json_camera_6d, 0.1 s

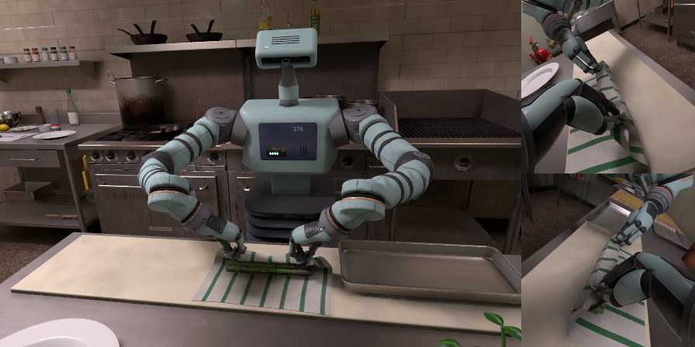R -62 175 768, 15 77 63, 95 8 -31, 0, tips 13 36 103, 17 47 105, 4 45 104. L 97 178 741, 5 76 65, 100 -3 -4, 0, tips 13 -33 104, 19 -44 105, 3 -42 104. Base. Camera 477, -4 -95 -32
{"right": {"position": [-0.062, 0.175, 0.768], "rotation": [0.288, -0.639, 0.713, 0.946, 0.075, -0.314], "gripper": 0.000, "thumb": [0.013, 0.036, 0.103], "index": [0.017, 0.047, 0.105], "middle": [0.004, 0.045, 0.104]}, "left": {"position": [0.097, 0.178, 0.741], "rotation": [0.008, -0.649, 0.761, 0.999, -0.034, -0.039], "gripper": 0.000, "thumb": [0.013, -0.033, 0.104], "index": [0.019, -0.044, 0.105], "middle": [0.003, -0.042, 0.104]}, "base": [0.000, 0.000, 0.000]}

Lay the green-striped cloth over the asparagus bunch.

{"right": {"position": [-0.064, 0.188, 0.762], "rotation": [0.304, -0.650, 0.696, 0.941, 0.091, -0.326], "gripper": 0.000, "thumb": [0.014, 0.048, 0.098], "index": [0.017, 0.037, 0.101], "middle": [0.004, 0.043, 0.103]}, "left": {"position": [0.095, 0.189, 0.734], "rotation": [-0.013, -0.661, 0.750, 0.998, -0.050, -0.026], "gripper": 0.000, "thumb": [0.014, -0.047, 0.099], "index": [0.017, -0.033, 0.100], "middle": [0.004, -0.038, 0.102]}, "base": [0.000, 0.000, 0.000]}
